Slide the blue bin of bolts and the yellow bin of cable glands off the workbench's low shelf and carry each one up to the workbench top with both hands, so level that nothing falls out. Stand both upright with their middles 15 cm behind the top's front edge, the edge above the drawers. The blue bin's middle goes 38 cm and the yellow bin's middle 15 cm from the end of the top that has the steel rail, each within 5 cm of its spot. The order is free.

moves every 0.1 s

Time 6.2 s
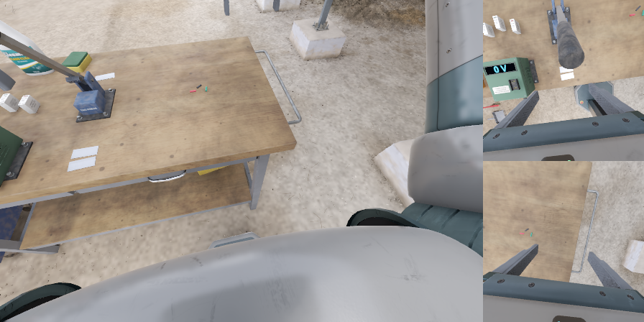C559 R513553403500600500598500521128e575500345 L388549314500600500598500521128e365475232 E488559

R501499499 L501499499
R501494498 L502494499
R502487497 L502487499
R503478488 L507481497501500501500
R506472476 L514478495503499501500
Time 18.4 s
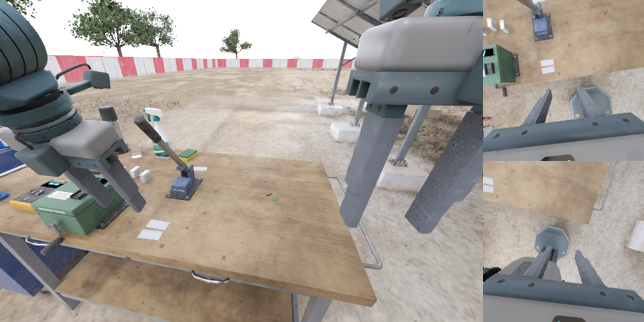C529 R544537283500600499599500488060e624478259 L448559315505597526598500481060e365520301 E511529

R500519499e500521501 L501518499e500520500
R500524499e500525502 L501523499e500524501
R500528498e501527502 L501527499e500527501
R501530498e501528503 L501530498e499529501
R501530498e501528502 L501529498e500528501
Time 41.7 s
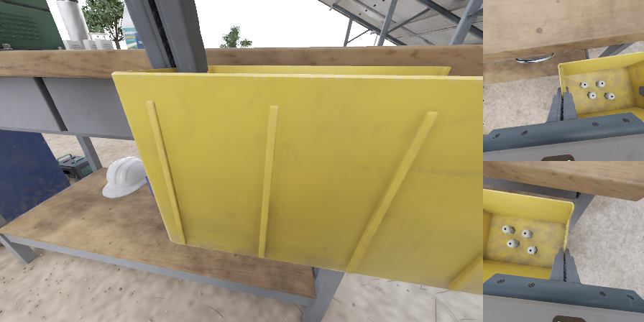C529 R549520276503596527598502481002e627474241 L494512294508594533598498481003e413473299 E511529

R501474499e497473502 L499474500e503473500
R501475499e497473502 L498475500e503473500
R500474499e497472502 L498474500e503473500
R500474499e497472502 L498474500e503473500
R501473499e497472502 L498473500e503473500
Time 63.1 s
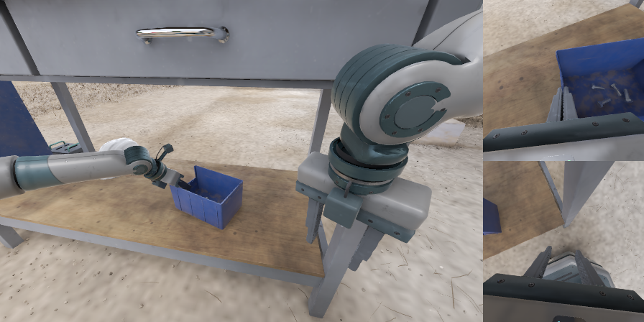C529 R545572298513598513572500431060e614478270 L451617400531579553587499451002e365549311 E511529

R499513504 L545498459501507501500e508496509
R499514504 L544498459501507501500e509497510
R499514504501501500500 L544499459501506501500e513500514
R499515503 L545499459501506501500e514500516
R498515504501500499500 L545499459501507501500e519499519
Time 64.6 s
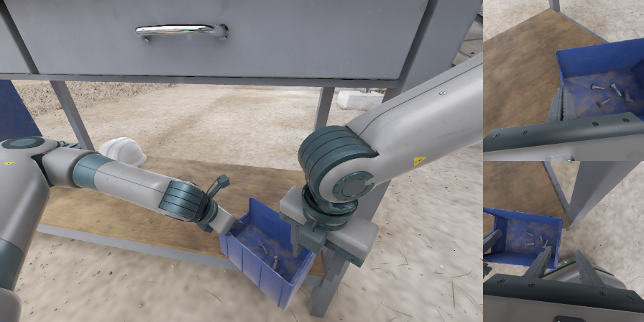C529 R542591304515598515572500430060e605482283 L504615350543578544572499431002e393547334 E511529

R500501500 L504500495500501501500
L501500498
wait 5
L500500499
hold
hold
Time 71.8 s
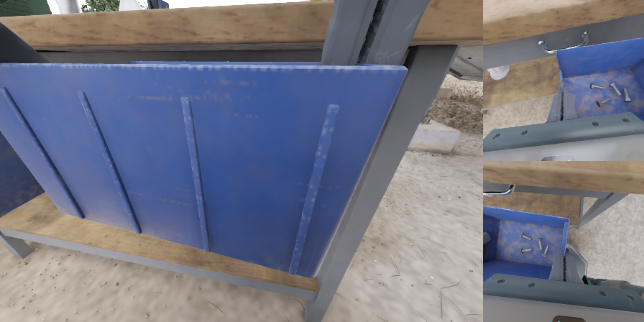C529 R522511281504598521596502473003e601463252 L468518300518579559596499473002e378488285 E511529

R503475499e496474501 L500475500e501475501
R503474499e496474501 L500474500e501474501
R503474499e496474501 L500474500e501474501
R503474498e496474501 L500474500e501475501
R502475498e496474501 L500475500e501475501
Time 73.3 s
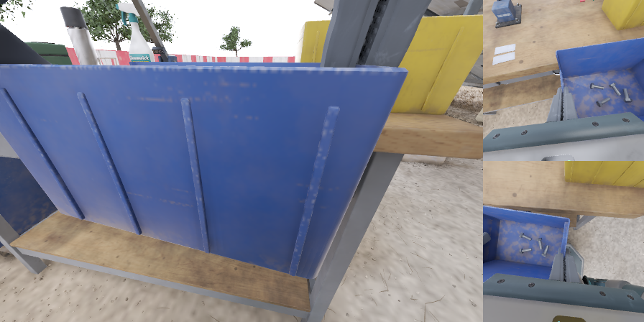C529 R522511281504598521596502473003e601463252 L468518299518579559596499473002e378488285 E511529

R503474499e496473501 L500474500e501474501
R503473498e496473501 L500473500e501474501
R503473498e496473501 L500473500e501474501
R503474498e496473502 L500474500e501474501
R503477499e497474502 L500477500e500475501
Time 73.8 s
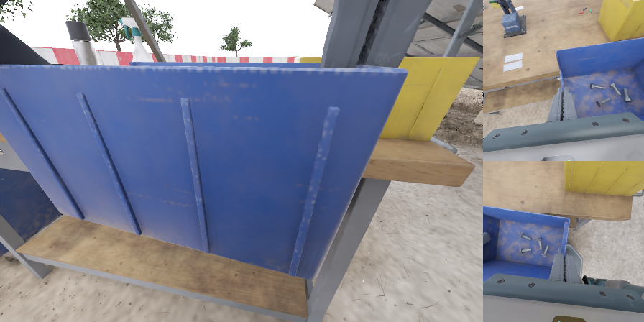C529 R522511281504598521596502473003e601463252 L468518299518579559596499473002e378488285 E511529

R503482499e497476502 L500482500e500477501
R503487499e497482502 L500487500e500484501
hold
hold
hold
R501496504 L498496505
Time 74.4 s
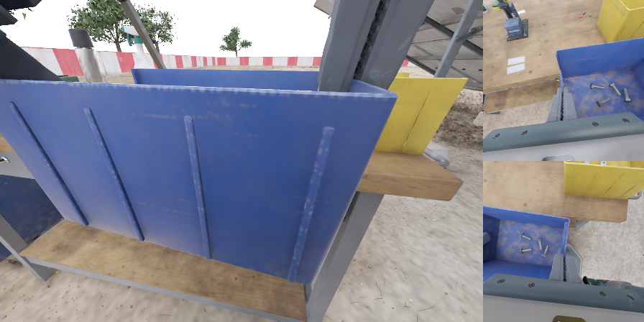C529 R522513281504598521596502473003e602463252 L468520299518579559596499473002e378487285 E511529

R499494510 L496494510501500502500
R496492519500500497500 L492492519501499501500
R493489528500499497500 L489490526
R490487537500498497500e478501521 L486487534501498501500
R489485544500498498500e475502524 L484485540501498502500
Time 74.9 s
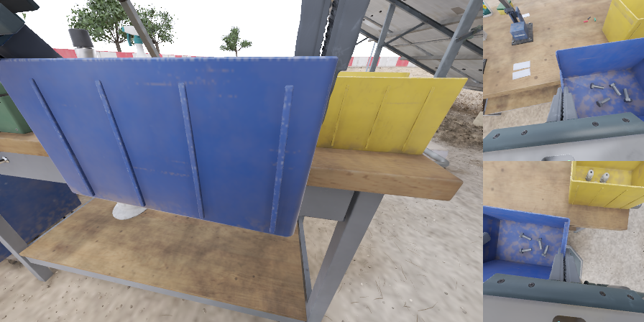C529 R520510289504598521597502474003e597463258 L465518306517579559597498474002e376491288 E511529

R490486551500498498500e474504527 L485485546501497502500
R491487555500498498500e473506529 L487486550
R495490558500498498500e474508530 L491489554501498502500
R499493559e476510530 L495492556502498502500
R503497559501499498500e480512530 L500497557
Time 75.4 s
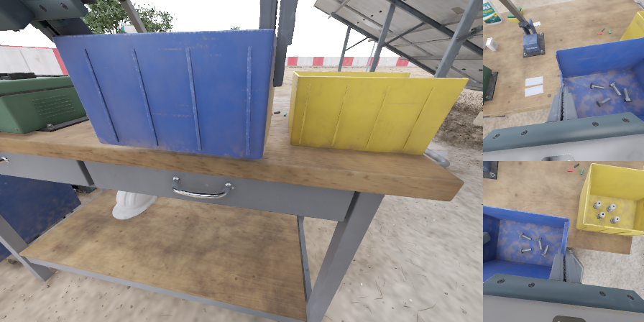C529 R515505314502598521598502479003e588466270 L460512329514580559598498478002e375497294 E511529

R508501559e482514529 L504500558502499501500
R511504558e484515528 L507503557
R513505557500500498500e484516527 L509505556
R513505551 L509505551502499502500
R512506545 L508505545
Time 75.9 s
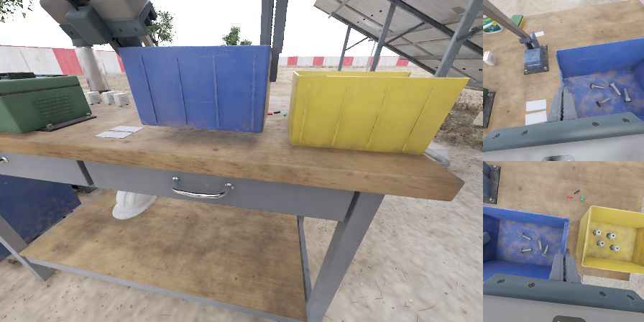C529 R518506339502598521598502480003e582473281 L463514353513580559598498480002e380500303 E511529

R510508533 L506508534
R508512523 L505512524
R506515513 L503516514
R504517507 L501518508e497508504
R503517502 L500518503e496507502
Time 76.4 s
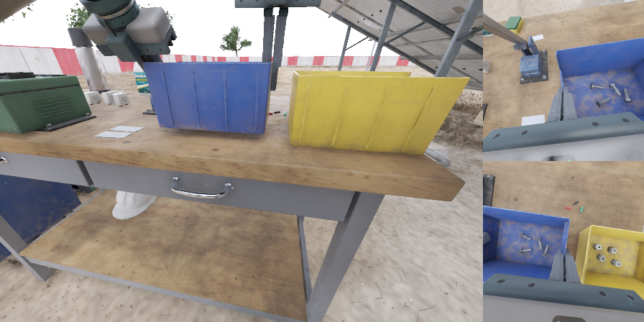C529 R520511349502598522598502481003e582477287 L465519363513579560598499480002e382504308 E511529

R503516500 L500516501e496506501
R503510499 L500510500
hold
R503503499 L500503500
hold
hold
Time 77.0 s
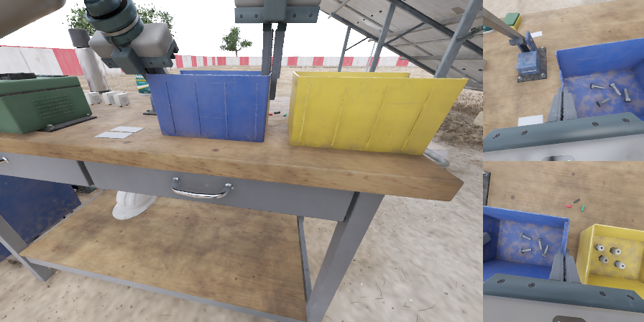C529 R520516350502598522598502481003e584478288 L465523364513579560598498480002e380505308 E511529

R503503500500500498521 L500503501501500502522
hold
hold
hold
R501496497500501499500 L501495496
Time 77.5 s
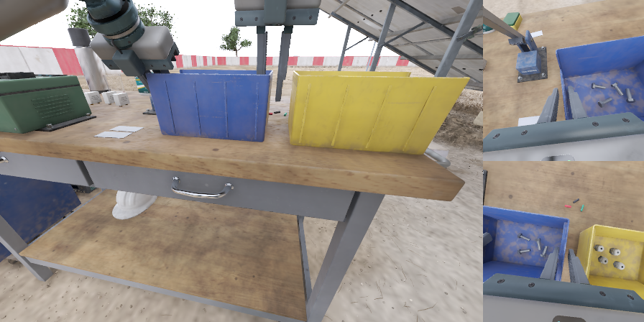C529 R521517350504598521598501481024e584479288 L464524364512579560598500480024e381505308 E511529

R501493497 L500490493
R500488496 L499482486
R500482495 L497474479
R500476494 L496465473
R500472493 L495459469
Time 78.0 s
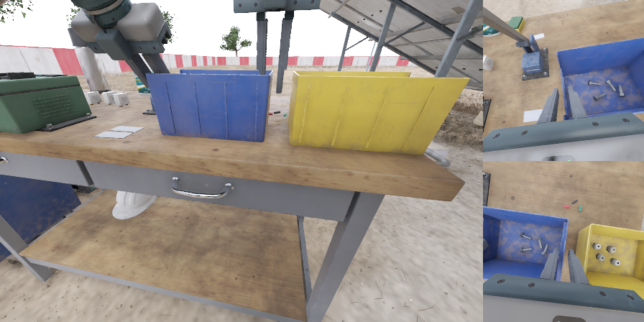C529 R521511348505598521598500480024e581477287 L463516358512579561598500480024e381502305 E511529

R499470492e486490492 L494456466
R499470491e484488489 L494455465
R498471485500500500518e486486484 L493457462500500500517
R497472476 L493462458
R494474466500500500538 L493469455500500500522e499483478
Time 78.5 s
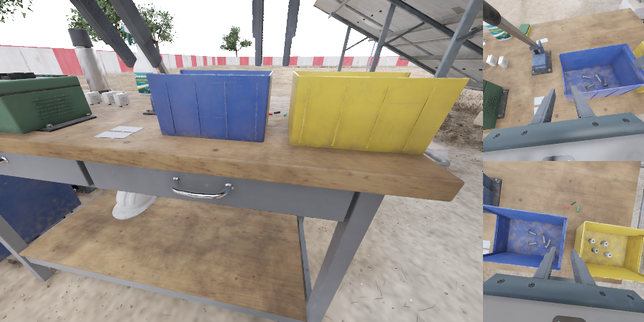C529 R520499343504598521598500480042e576471281 L460498342512579561598500480041e382493298 E511529

R493477460 L493475455
R494482462500500500508 L493481460500500500509
R495486469 L495486469
R498491480500500500500 L497491480
hold
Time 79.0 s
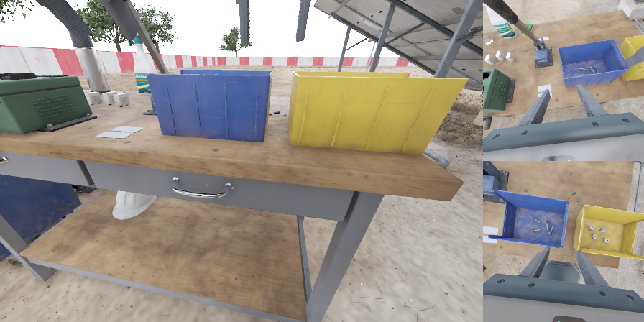C529 R517491330505598522598500480070e576466274 L457490327512578561598500480071e381488290 E511529

hold
hold
hold
hold
L501499498
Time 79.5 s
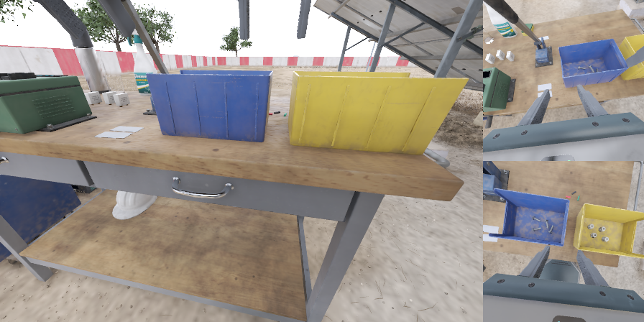C529 R517491329505598521598500480070e576466273 L457490326512579561598500480071e381487290 E511529

R501499498
L501499498
hold
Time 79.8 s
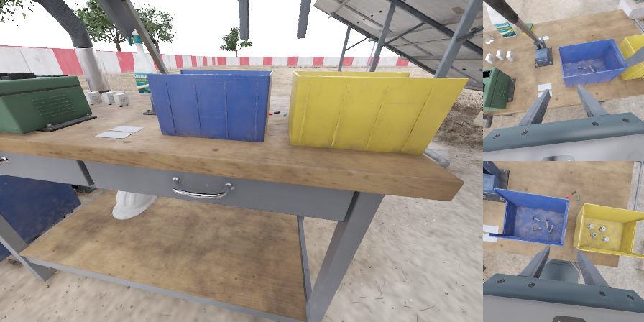C529 R517491329505598521598500480070e576466273 L457490326512579561598500480071e381487290 E511529

R501499498
hold
hold
hold
hold
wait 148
done
